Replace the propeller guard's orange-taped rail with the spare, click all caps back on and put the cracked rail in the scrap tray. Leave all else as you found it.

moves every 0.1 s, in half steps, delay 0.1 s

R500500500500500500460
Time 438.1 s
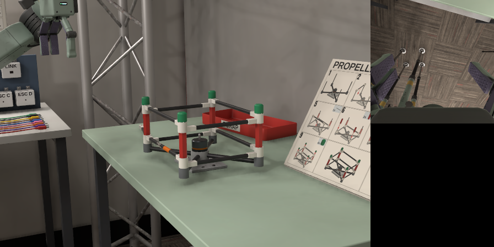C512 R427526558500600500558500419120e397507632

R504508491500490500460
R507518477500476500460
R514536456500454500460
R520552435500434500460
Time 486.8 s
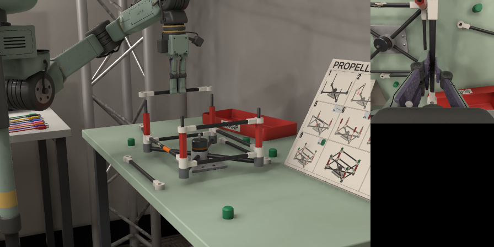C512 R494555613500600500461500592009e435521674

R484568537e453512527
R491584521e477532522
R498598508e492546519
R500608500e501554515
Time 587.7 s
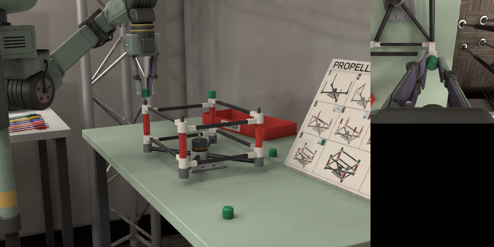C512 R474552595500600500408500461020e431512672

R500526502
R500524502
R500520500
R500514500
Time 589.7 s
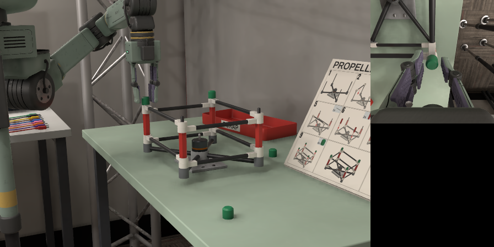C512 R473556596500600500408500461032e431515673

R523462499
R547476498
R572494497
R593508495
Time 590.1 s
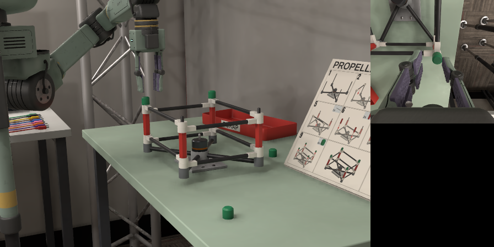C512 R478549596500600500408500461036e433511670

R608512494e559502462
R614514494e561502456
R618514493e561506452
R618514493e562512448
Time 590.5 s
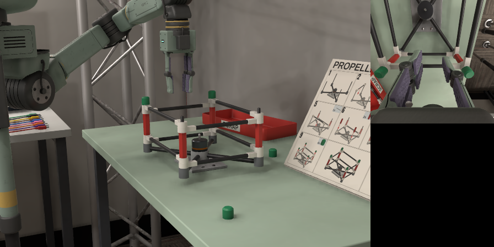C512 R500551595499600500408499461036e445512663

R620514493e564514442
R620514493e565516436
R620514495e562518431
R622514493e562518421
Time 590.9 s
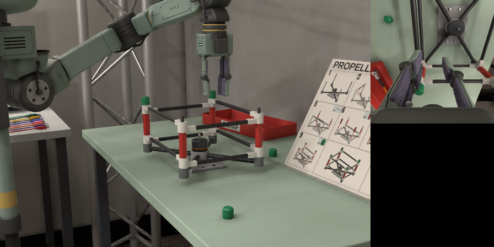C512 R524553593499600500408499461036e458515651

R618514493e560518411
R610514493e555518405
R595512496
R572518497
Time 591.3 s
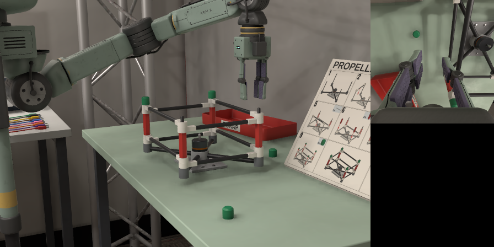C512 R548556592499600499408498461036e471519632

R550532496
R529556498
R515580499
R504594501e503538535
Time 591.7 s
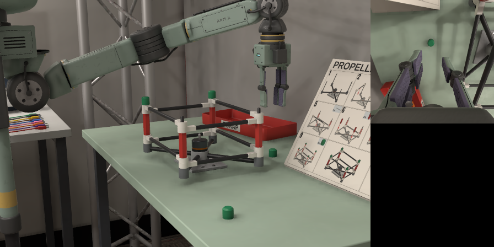C512 R559562591499600500408499461036e477524621

R500600500e500538537
R500586502
R500562500
R500534500
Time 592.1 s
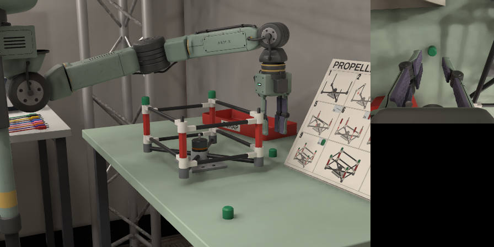C512 R559582591500600500408500461036e477532627

hold
hold
hold
R500518500
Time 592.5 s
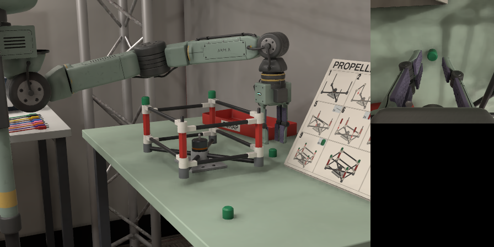C512 R559586591500600500408500461036e477534628

R500538500
R500546500
R500536500500500500464
R500520500
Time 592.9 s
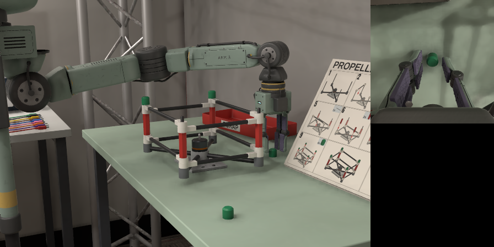C512 R559593591500600500408500461036e477538629

R500508500
R500502500
hold
hold
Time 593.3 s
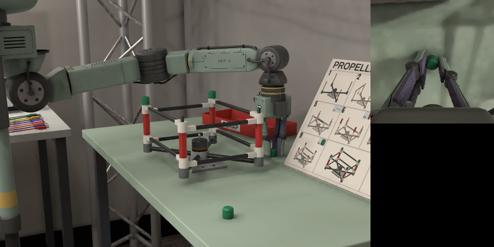C512 R559595591500600500408500461020e478539630

R500480500
R500456498e498472491
R498424491
R492408480
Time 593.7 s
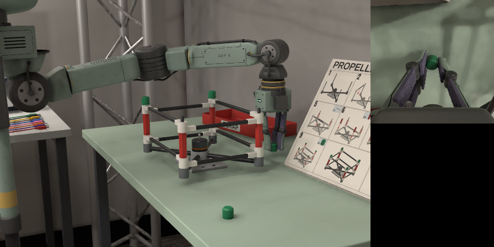C512 R559589591500600500408500461020e477537629

R485402464
R480404449e500448461
R477418434
R472426420
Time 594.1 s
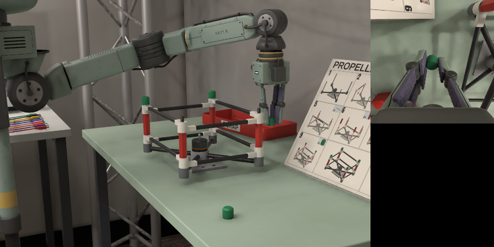C512 R556569583500600500408500461020e477527624

R471434416
R469436416
R472442420
R473448427
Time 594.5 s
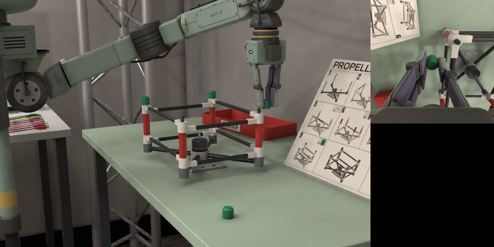C512 R550555566500600500408500461020e477520614

R480460442e495476456
R485474456
R491498476
R494516489
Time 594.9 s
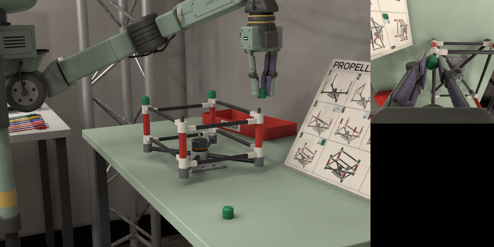C512 R546548554500600500408500461020e476516604

R498518498
hold
hold
hold
R496506507
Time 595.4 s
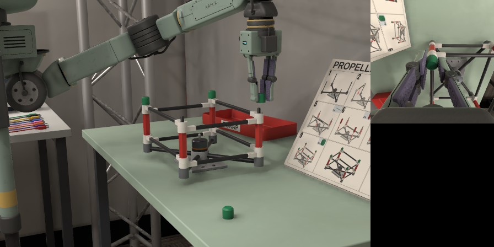C512 R546550554500600500408500461020e477517605

R493514513
R495520513
R499524506
R500524500
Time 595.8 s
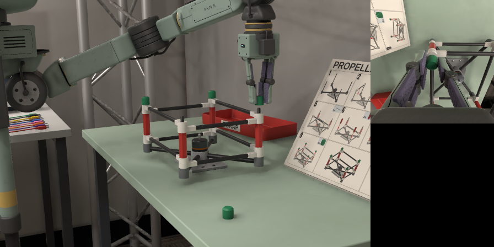C512 R545553555500600500408500461020e477518609

R500524500
R500518500
R500516500
hold
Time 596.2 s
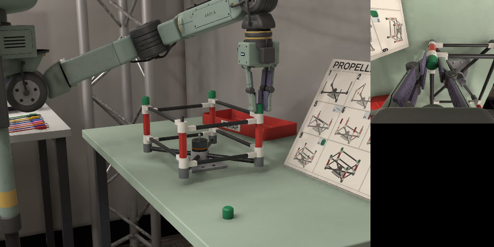C512 R545557556500600500408500461020e477520611

hold
R500504500
R500498500
R500496500
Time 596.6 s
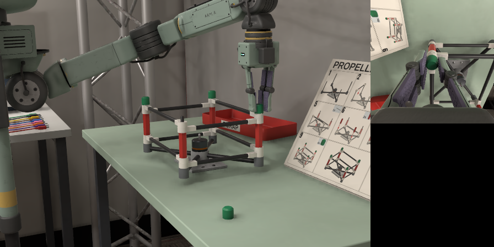C512 R545557556500600500408500461020e477520611

hold
hold
R500496500500500500511
hold
hold
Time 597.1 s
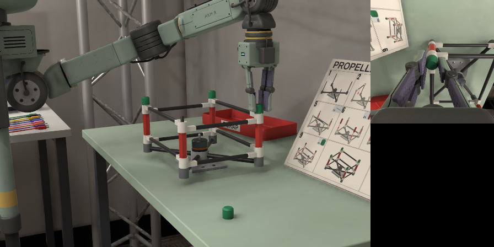C512 R545557556500600500408500461024e477520611

hold
hold
hold
R500490500e497488493
R500470500
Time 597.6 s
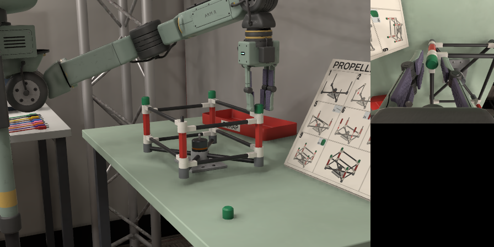C512 R545556556500600500408500461031e477520611

R497456493500500500505
R495456485500498500500
R490474471500494500500
R484494452500490500500
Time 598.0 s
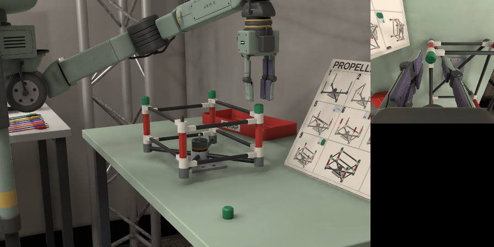C512 R544549554500600500408500461036e476516606

R476514429500484500500
R469526407500480500500e501502457
R463530396500478500500
R463528394500478500500
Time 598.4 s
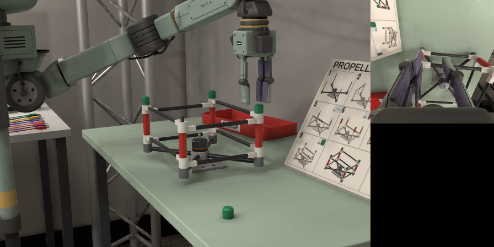C512 R540551541500600500413500451036e476516599

R465530396500478500500
R463532394500478500500
R461532394500478500500
R463530394500478500500e484514421
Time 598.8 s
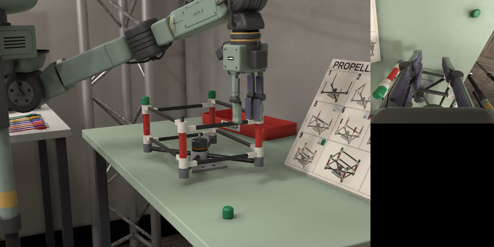C512 R532557519500600500422500438036e476519586

R465530396500478500500e479512418
R466528401498478498500e477512417
R468528409498480498500
R473526425500484500500
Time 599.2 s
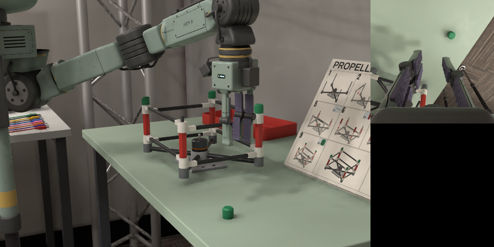C512 R525563498500600500432500426036e473522568

R482532449500490500500
R490548469498494500500
R497564485
R499576496
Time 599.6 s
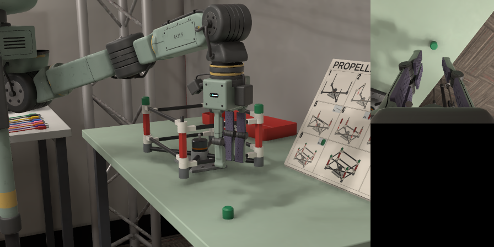C512 R520570486500600500439500421036e469527558

R498570498500500500500
R500554500e510516512
R500532500e505506507
R502512502e505502507
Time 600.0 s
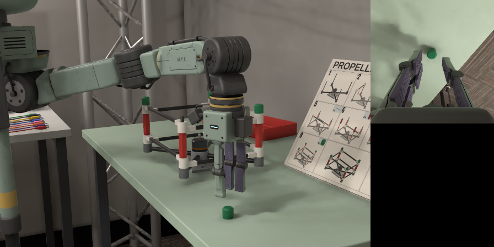C512 R520584485500600500439500420036e472533561

hold
R500500500
hold
R500510500
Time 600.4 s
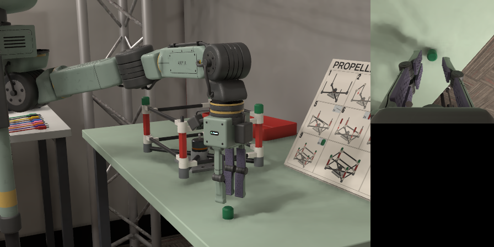C512 R520586485500600500439500420036e473533562

R500528500
R500540500
R500540500
R498530500500500500464
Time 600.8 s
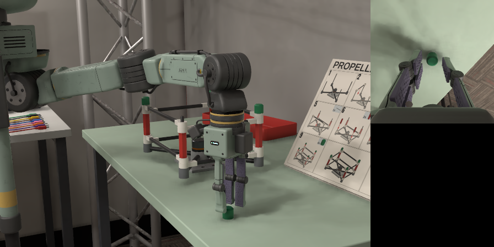C512 R520592485500600500439500420036e474536562

R500516500
hold
hold
hold
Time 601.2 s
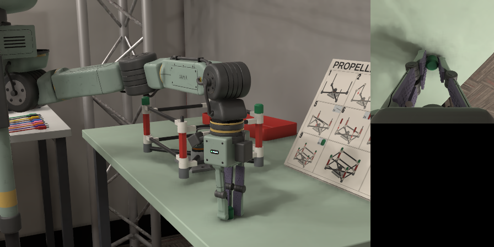C512 R520595485500600500439500420020e474538563

hold
hold
R500482500
R497460503
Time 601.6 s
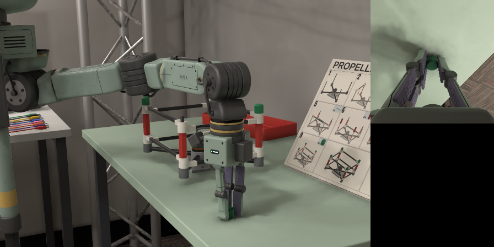C512 R520595485500600500439500420020e474538563

R493430515
R487416532e504448538
R481414551
R473424568
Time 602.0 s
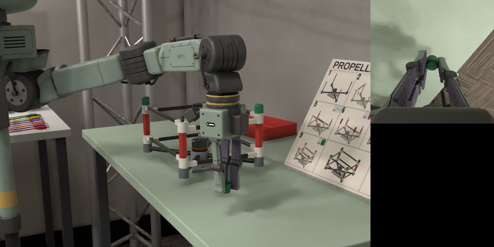C512 R518580489501600500439500420020e475531567

R469434579
R466442585e506456597
R465444589
R466446585
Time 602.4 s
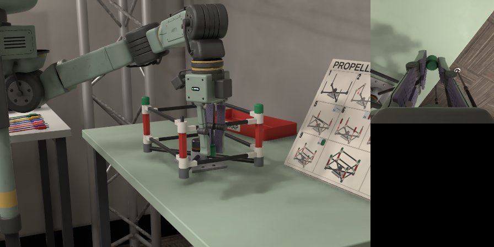C512 R512567506501600500439500420020e477521586

R466444585
R465444587e484464585
R468448581e479464577
R472454574
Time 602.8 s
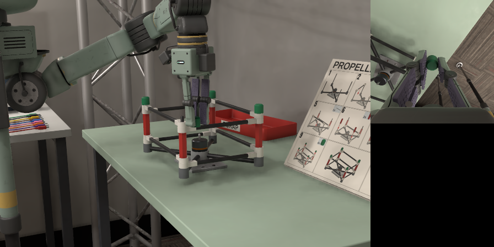C512 R505556523501600500440500420020e475514604

R478464557
R483478539
R491494523
R496508511
